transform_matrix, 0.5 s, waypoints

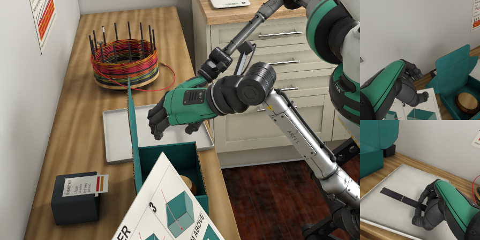R 511 -320 47, 20 38 -90, 98 2 22, 8, tips 18 26 106, 19 54 108, 7 45 64, -10 42 58, -22 41 52. L 568 250 351, 20 -44 -88, -94 16 -30, 39, tips 15 -20 124, 21 -73 125, 4 -73 125, -12 -74 122, -27 -76 109. Base. Camera 607 1091 856, -5 -86 -51, -99 9 -6
right matrix: -0.100 0.975 0.198 0.511 0.925 0.018 0.378 -0.320 0.366 0.221 -0.904 0.047; gripper: 0.008; thumb: 0.018 0.026 0.106; index: 0.019 0.054 0.108; middle: 0.007 0.045 0.064; ring: -0.010 0.042 0.058; little: -0.022 0.041 0.052
left matrix: -0.266 -0.943 0.202 0.568 -0.885 0.156 -0.439 0.250 0.383 -0.296 -0.875 0.351; gripper: 0.039; thumb: 0.015 -0.020 0.124; index: 0.021 -0.073 0.125; middle: 0.004 -0.073 0.125; ring: -0.012 -0.074 0.122; little: -0.027 -0.076 0.109
base: 0.000 0.000 0.000

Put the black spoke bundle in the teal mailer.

right matrix: 0.060 0.929 0.366 0.517 0.933 -0.182 0.310 -0.289 0.354 0.323 -0.878 0.098; gripper: 0.006; thumb: 0.017 0.027 0.106; index: 0.019 0.050 0.106; middle: 0.007 0.044 0.067; ring: -0.010 0.041 0.059; little: -0.022 0.041 0.054
left matrix: -0.266 -0.942 0.203 0.568 -0.885 0.155 -0.438 0.249 0.382 -0.296 -0.876 0.351; thumb: 0.015 -0.019 0.124; index: 0.021 -0.073 0.126; little: -0.028 -0.076 0.109
